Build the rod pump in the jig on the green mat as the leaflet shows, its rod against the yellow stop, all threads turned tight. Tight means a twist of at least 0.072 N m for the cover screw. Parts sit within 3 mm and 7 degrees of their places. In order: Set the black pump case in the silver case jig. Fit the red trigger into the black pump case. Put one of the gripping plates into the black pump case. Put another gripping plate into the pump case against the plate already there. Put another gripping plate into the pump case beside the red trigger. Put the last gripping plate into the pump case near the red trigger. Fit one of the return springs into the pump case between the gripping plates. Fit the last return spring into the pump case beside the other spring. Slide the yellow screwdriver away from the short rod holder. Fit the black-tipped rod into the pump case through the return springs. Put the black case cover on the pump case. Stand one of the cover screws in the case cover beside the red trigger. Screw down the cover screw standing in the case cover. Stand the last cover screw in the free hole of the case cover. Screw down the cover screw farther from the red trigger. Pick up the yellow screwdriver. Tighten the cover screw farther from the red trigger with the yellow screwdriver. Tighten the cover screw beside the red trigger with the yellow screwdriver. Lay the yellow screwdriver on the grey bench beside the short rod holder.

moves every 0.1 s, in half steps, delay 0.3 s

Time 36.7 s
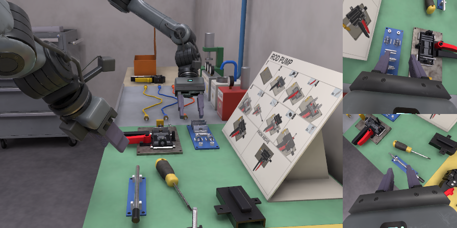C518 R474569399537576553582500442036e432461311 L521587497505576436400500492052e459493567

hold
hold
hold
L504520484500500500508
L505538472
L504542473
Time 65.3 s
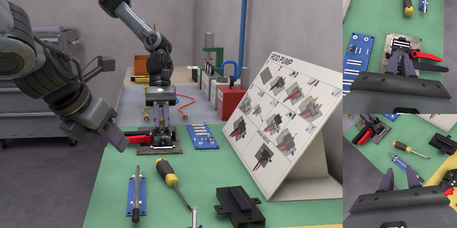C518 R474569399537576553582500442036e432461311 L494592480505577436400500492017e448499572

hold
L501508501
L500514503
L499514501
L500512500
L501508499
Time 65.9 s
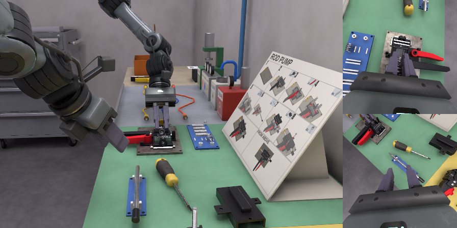C518 R474569399537576553582500442036e432461311 L494593480505577436400500492017e448499572

L501504496
hold
hold
hold
L499504501
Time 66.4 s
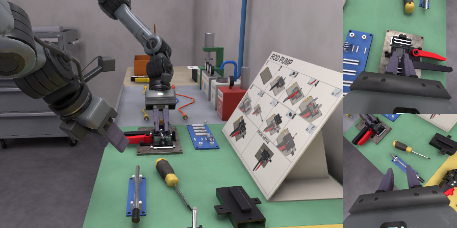C518 R474569399537576553582500442036e432461311 L494594480505576436400500492017e448500571

L499504504
L499504507
hold
hold
L499504501
L499504499
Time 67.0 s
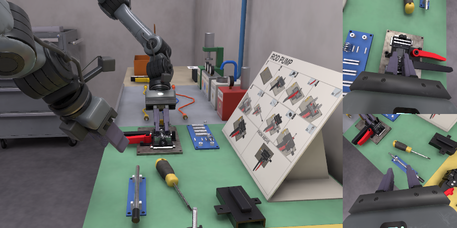C518 R474569399537576553582500442036e432461311 L494594480506576435400500492017e448500571

L500504497
L500504494
L498504493
hold
hold
hold
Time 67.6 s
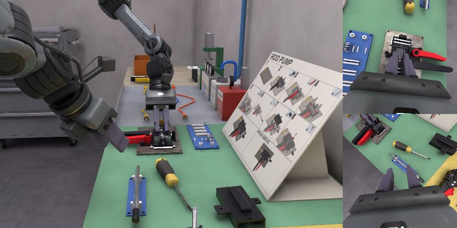C518 R474569399537576553582500442036e432461311 L494594480505577436400500492017e448500571

L499504499500500500510
L499504499500500500508
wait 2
L497504497501500501500
hold
L499500499
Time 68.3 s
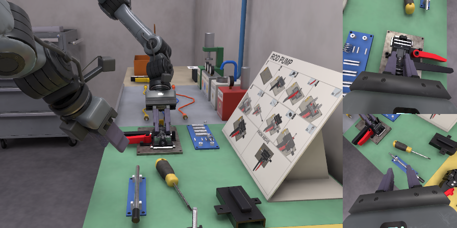C518 R474569399537576553582500442036e432461311 L495594480506576436400500492025e448500571

L503482503
L513462507
L541468512
L565486512
L578496508
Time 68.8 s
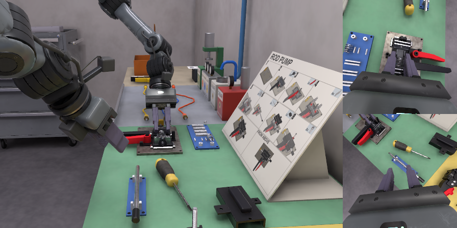C518 R474569399537577553582500442036e432461311 L496591480506577436400500491025e449498572

L579498509
L580498512
L578498511
L574498509
L565498507
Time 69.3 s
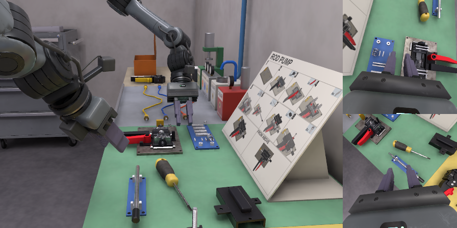C518 R474569399537576553582500442036e432461311 L516589483505577436400500492025e459496564

L543500505
L521502504
hold
L501500501
hold
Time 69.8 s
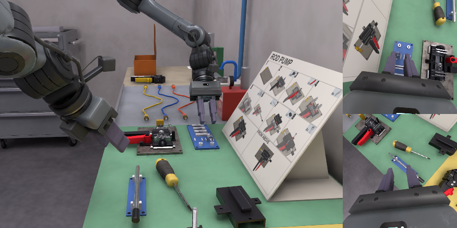C518 R474569399537576553582500442036e432461311 L530588484505577436400500492025e468494554

L500500500
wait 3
L501518487
L502534474
L502534472
L502528483
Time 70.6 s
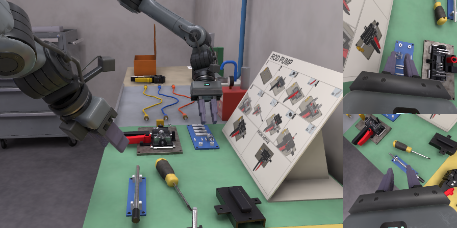C518 R474569399537576553582500442036e432461311 L531589484506577436400500491025e468495553

L501524496
L500518500
L499510499
hold
hold
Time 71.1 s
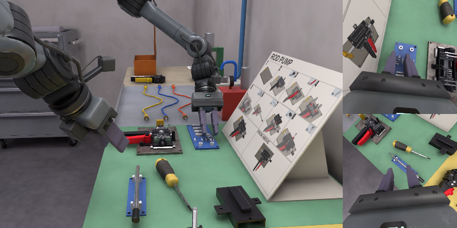C518 R474569399537576553582500442036e432461311 L531597480505577436400500492025e470498545

L501500501500500500475
hold
hold
hold
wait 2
L499500499
